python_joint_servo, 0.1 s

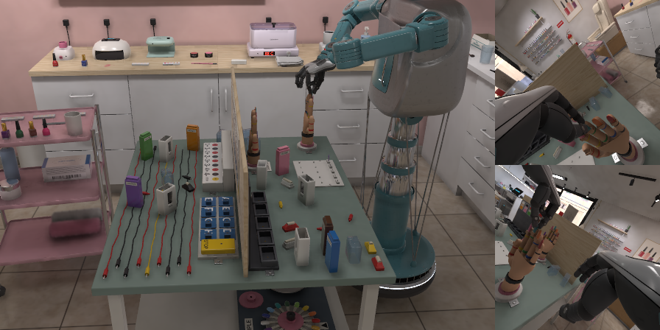R joints 50 75 -90 129 -23 -25 101, 385 -196 207, 28 36 -89, 84 36 41, 58, tips 15 10 124, 21 83 125, 4 83 125. L joints 83 12 -101 119 36 -102 114, 397 1 257, 10 -1 -99, -99 -12 -10, 0, tips 15 -38 124, 17 -54 126, 6 -45 63. Torso joints 416. Base. Camera 765 1960 921, -5 -89 -45, -100 5 0
right.servo_j([0.870, 1.314, -1.579, 2.258, -0.409, -0.440, 1.765])
right.gripper.move(0.058)
right.move_thumb(0.015, 0.010, 0.124)
right.move_index(0.021, 0.083, 0.125)
right.move_middle(0.004, 0.083, 0.125)
left.servo_j([1.449, 0.211, -1.757, 2.079, 0.625, -1.772, 1.997])
left.gripper.move(0.000)
left.move_thumb(0.015, -0.038, 0.124)
left.move_index(0.017, -0.054, 0.126)
left.move_middle(0.006, -0.045, 0.063)
torso.move(0.416)
base.move(0.000, 0.000, 0.000)

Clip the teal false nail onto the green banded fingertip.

right.servo_j([0.870, 1.314, -1.580, 2.259, -0.408, -0.441, 1.765])
left.servo_j([1.465, 0.238, -1.734, 2.124, 0.645, -1.795, 1.991])
left.gripper.move(0.001)
left.move_thumb(0.015, -0.034, 0.124)
left.move_index(0.016, -0.058, 0.126)
left.move_middle(0.006, -0.045, 0.064)
